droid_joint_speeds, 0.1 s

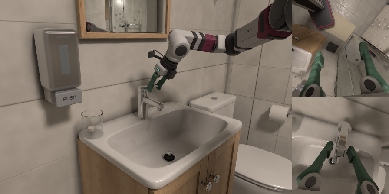R joints 4 71 102 -138 79 59, 421 -491 1002, 40 -40 -82, -70 -71 0, 40. L joints 2 131 128 -55 68 -150, 271 287 1177, 0 0 -100, 0 100 0, 100. Torso joints 834. Camera 456 365 1208, 0 -96 -28, -100 0 0

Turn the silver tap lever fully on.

[0.01, 0.01, -0.01, 0.02, 0.00, -0.01, 1.00, 0.01, -0.01, 0.00, -0.01, 0.01, 0.01, 0.00, 0.000]
